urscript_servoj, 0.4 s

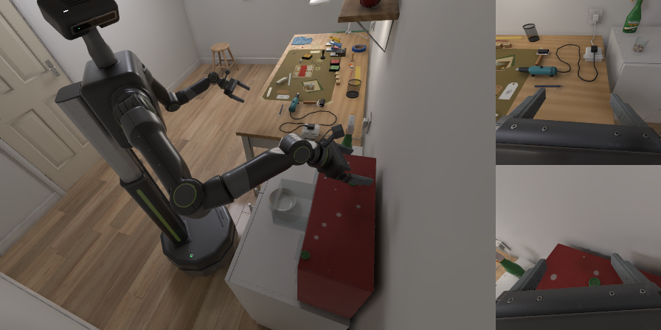R joints 15 71 83 -127 46 20, 609 -652 1146, 81 -25 -53, -30 -95 0, 110. L joints 15 24 90 61 -56 131, 621 250 950, 67 -53 -52, -67 -73 -11, 110. Torso joints 806. Camera 212 -964 1665, 18 67 -72, 90 -41 -15
servoj([0.2595, 1.2415, 1.4483, -2.2183, 0.8005, 0.3456]) # right
rq_move(0) # right
servoj([0.2602, 0.4204, 1.5732, 1.0574, -0.9831, 2.2869]) # left
rq_move(0) # left
set_torso([0.806])

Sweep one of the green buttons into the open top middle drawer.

servoj([0.2553, 1.2383, 1.4447, -2.2399, 0.8014, 0.3681]) # right
rq_move(93) # right
